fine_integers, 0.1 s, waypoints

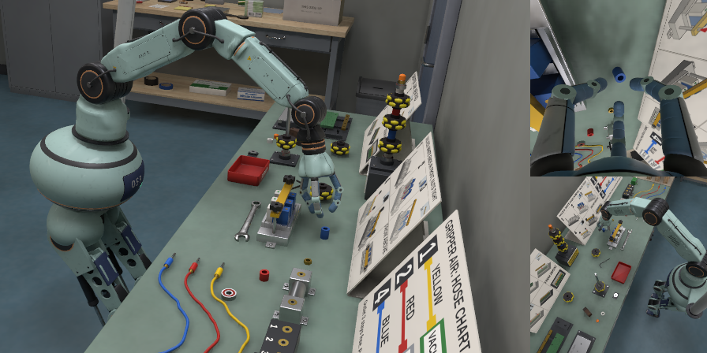R 654 -183 76, 26 -16 -95, 81 -51 30, 38, tips 0 -28 147, 23 13 146, -23 14 146. Base. Camera 741 -1496 755, -16 89 -42, 97 21 8
65435,-18293,7616,25069,13849,2168,3843,0,-2763,14657,2331,1343,14635,-2325,1393,14640,0,0,0

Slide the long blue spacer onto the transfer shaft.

66001,-18628,6290,25005,13958,2135,3862,0,-2786,14630,2375,1377,14711,-2361,1345,14718,-3,-18,1
